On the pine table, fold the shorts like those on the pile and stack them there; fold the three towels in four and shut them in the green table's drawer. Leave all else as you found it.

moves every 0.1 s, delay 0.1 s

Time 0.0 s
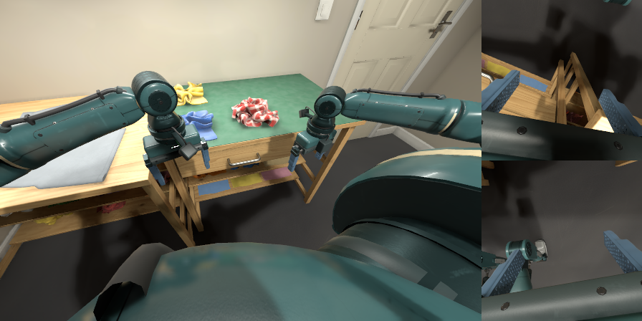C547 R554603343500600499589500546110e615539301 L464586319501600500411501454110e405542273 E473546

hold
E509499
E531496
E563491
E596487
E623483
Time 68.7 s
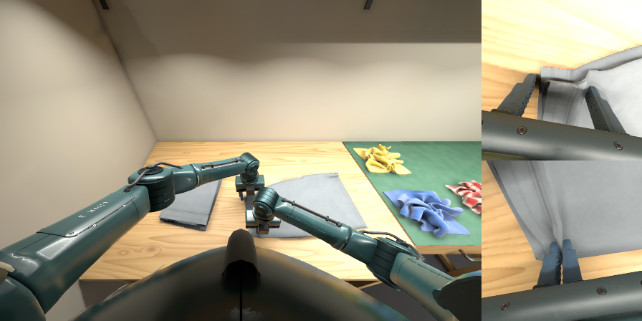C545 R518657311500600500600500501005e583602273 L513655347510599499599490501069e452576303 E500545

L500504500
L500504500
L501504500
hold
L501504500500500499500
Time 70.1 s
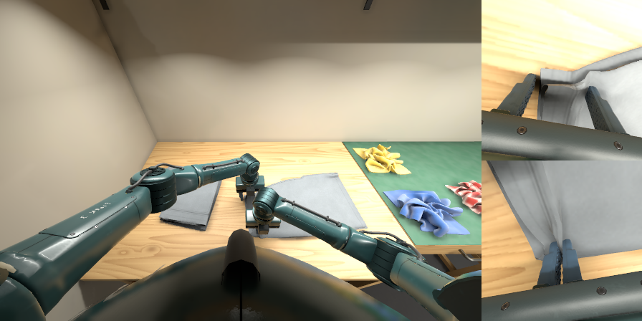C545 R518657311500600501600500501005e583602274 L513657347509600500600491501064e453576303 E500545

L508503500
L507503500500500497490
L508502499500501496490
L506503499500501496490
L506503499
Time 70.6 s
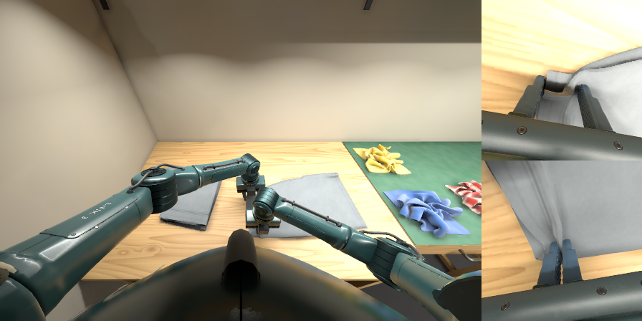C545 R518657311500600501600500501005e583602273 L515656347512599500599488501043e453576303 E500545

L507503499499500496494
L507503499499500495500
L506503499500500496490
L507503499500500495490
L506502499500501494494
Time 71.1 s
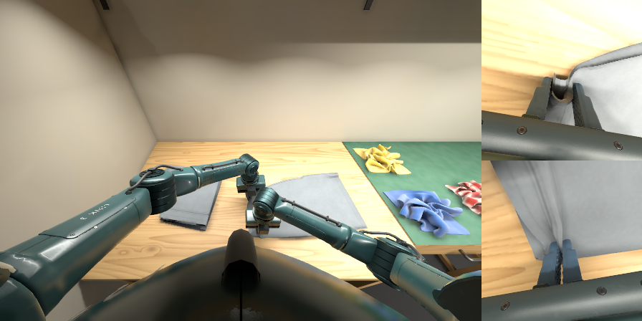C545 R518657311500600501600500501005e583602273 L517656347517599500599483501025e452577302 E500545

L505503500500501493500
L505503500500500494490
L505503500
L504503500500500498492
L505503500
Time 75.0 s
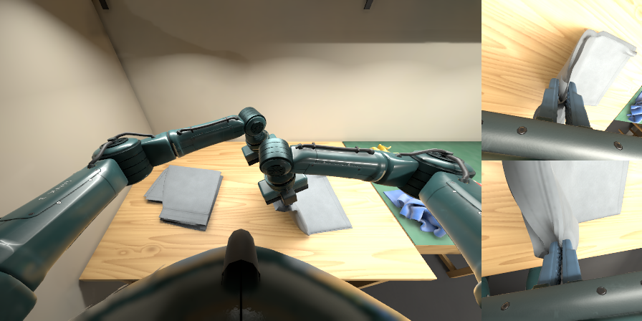C545 R535609313533594508591466524005e592562301 L526609348533594508591466524011e440561309 E500545

R506490502501495497500e503486503 L500490501502495497500
R509484504503492495500e503476505 L499484501503492496500
R511480505503491494500e503470505 L498479501504491495500
R510478505503490493500e502469505 L498477501504490494500
R509477506503489493500e500468504 L496478502503489493500
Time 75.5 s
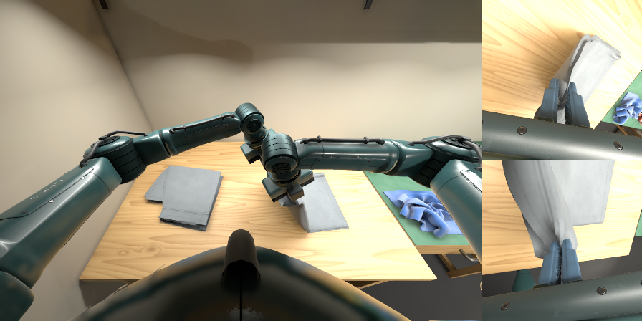C545 R539601315538591517585458533005e594549303 L526601348538591517585458533011e435559309 E500545

R508477506503489493500e499467503 L495478501503489493500
R507478507503490493500e500468501 L495478501504489494500e486495499
R506478506503490493500e499469500 L494478501504489494500e487493499
R504478507504489493500e499467499 L494477500504490494500
R503479507504490494500e496470498 L492479500504490494500
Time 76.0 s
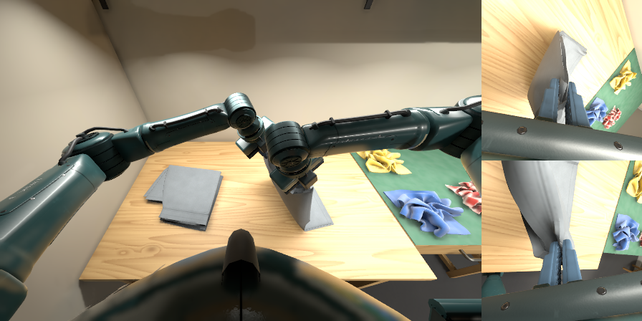C545 R543589319544584532570446546004e593531303 L523589348544584532570446546010e427557309 E500545

R502478507503490494500e497469496 L492479500504489494500
R501478506503489493500e496468495 L492479500504489494500
R501479506504490493500e496470494 L491479500504490495495
R499479508505490495500e497470492 L490478500505490496495
R498479508506489496500e498472490 L489479500506489497500
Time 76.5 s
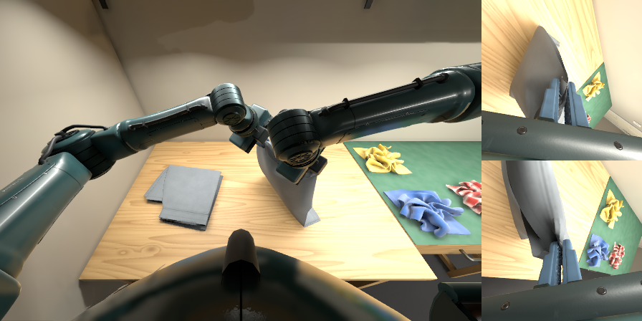C545 R544577323546576547553435554004e592514300 L518577348545576547553435554009e422554308 E500545

R496479508506489497500e498472489 L488479499507488497500
R494479508506489497500e496472488 L486479499506488497500
R492479508506489496500e495475489 L484479498506489497500
R490479508506489496500e496482491 L483480497506489497500
R489479508506489497500e498487492 L482479497506489497500
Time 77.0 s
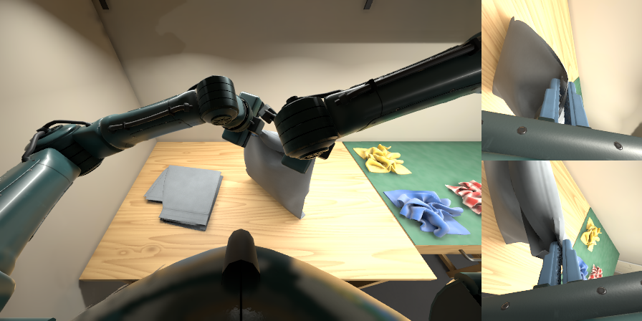C545 R541565328538567564537425556004e590501294 L511566347538567564537426556009e418551307 E500545

R488480508506490497500 L481480497506489497500
R486480508506490497500 L480480496506489497500
R485480508506489497500 L479480496506489498500
R484479508507489497500 L478480495506489498500
R483480508507489497500 L478480495506488497500
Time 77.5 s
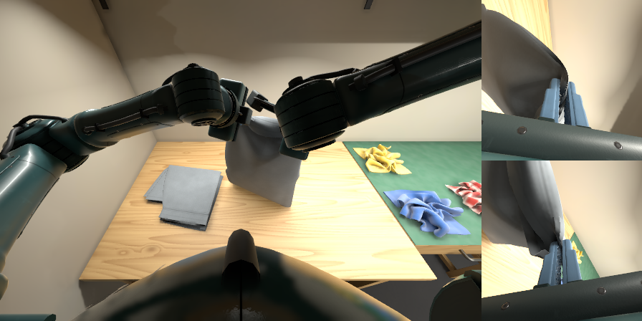C545 R533554332527557578521418553004e589496291 L500554345526557578522418553008e414547306 E500545

R480480509506489497500 L476480495506488497500
R480480508506489497500 L476481494506489497500
R485485506505492497500 L482486495505492498500
R491491504503495498500 L489491497503495499500
L495495499
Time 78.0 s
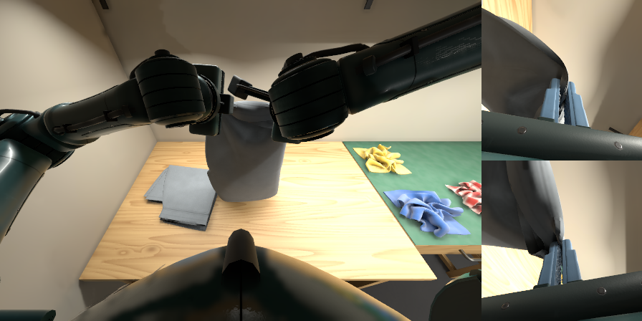C545 R524545336514548587508412547004e587493290 L489545342514548587508412547008e411544305 E500545

hold
L500500500
hold
hold
R500499500
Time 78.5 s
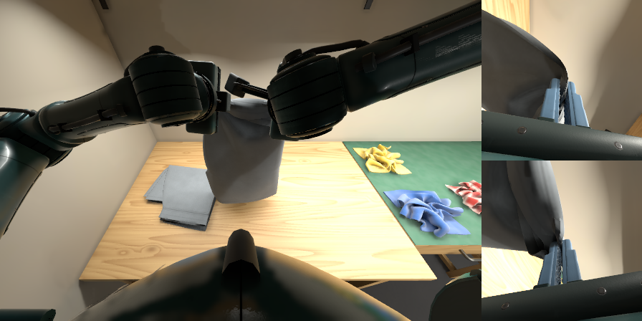C545 R523545336513547587507412547004e587493290 L488544342513547587508412547008e411544305 E500545

hold
hold
hold
hold
hold
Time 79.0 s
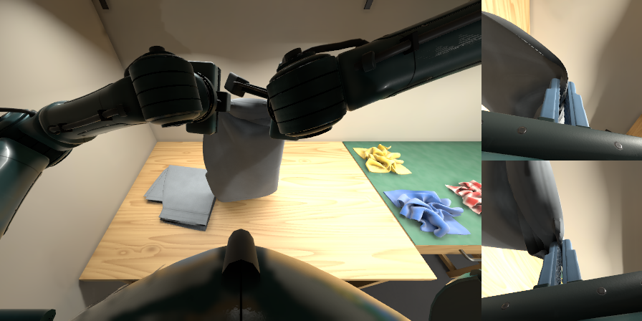C545 R523544337513547587507412547004e587493290 L488545342513548587508412547008e411544305 E500545

hold
hold
hold
hold
hold
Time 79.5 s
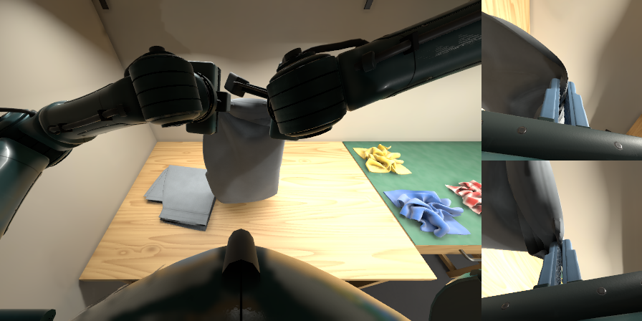C545 R523544337513547587507412547004e587493290 L488545342513548587508412547008e411544305 E500545

hold
hold
hold
hold
hold
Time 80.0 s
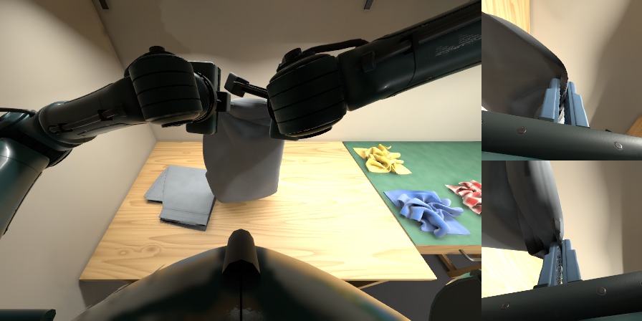C545 R523544337513547587507412547004e587493290 L488545342513548587508412547008e411544305 E500545

hold
hold
hold
hold
hold
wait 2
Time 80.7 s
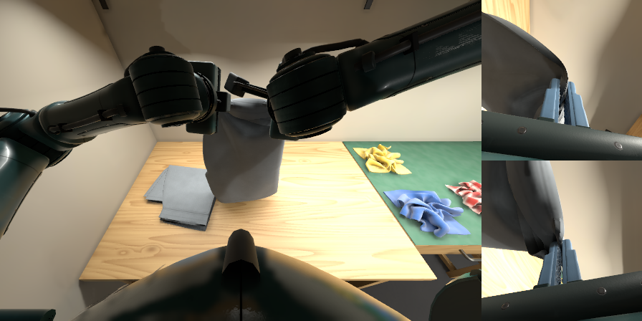C545 R523544337513547587507412547004e587493290 L488545342513548587508412547008e411544305 E500545

hold
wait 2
Le503510501
Le510525502
L500499500e516533502
Le519534500
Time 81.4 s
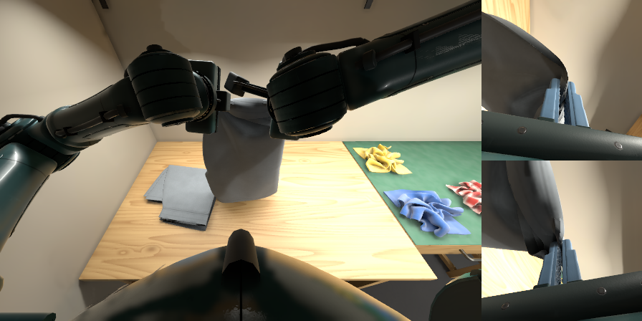C545 R523544337513547587507412547004e587493290 L488544342513548587508412547008e415553306 E500545

Le521534499
Le522534497
L501500500e524532496
Le520524496
hold
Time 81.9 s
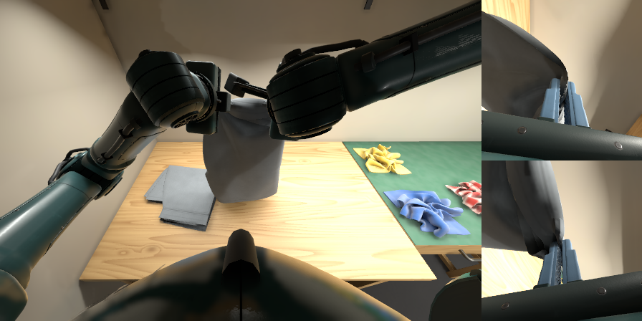C545 R523545337513547587507412547004e587493290 L488545342513548587508412547008e426570304 E500545

hold
hold
hold
hold
hold
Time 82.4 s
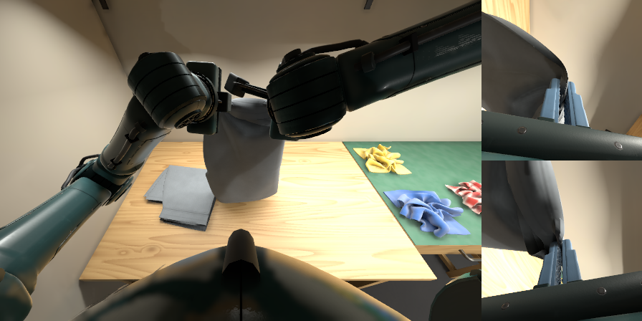C545 R523544337513547587507412547004e587493290 L488545342513548587507412547008e427570304 E500545

hold
hold
hold
hold
L499499499
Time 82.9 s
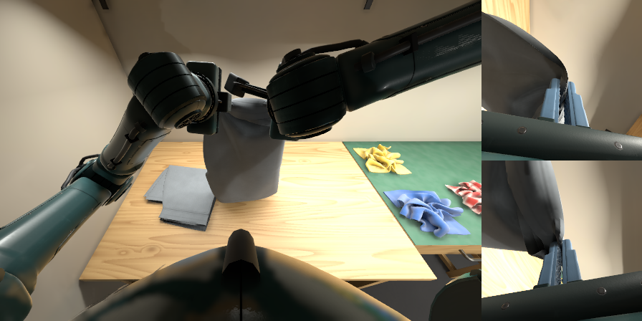C545 R523544337513547587507412547004e587493290 L488545342513548587507412547008e427570304 E500545

R495500499501500500500 L495498499
R489499499 L489496499501500500500
R483498499 L483495498
R479498498501500499500e477494505 L478493498501499499500
R477498498e474494504 L477492498502499499500e479497494
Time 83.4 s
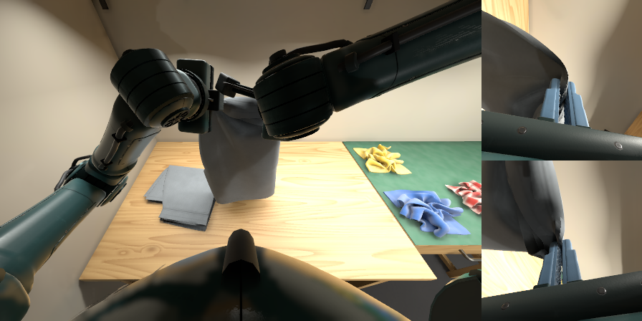C545 R518544336513547587507412546004e579492292 L482543341513547587508412546008e421570303 E500545

R477498498e475496504 L476491498e472491494
R477498498501499500500e476497504 L477491498e469487493
R477498498 L477492498501500499500e469486490
R477498498501500500500 L477492498e468487488
R477499498 L476492498e468486486
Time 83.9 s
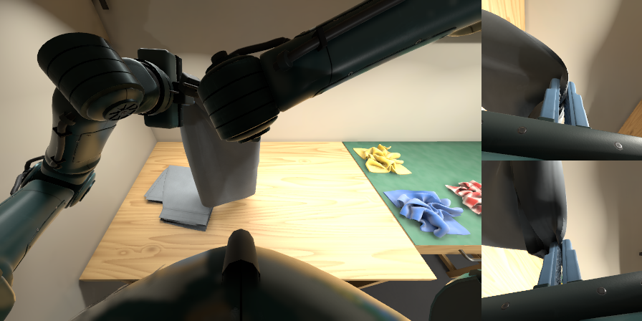C545 R504543335513545588507411545004e565490295 L469539340513545588507411544008e405564298 E500545

R478499498501500499500 L477492498501500499500e469486484
R479498499502500499500 L478492498502499499500e471487483
R484498499 L483493498e480492487
R491499499 L489496499e489497491
R497500500
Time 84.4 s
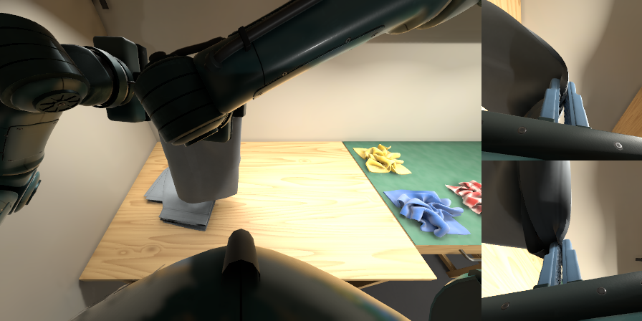C545 R493542334513543589506410543004e555490295 L459535339513543589506410543008e393559291 E500545

L499499500
hold
hold
hold
hold
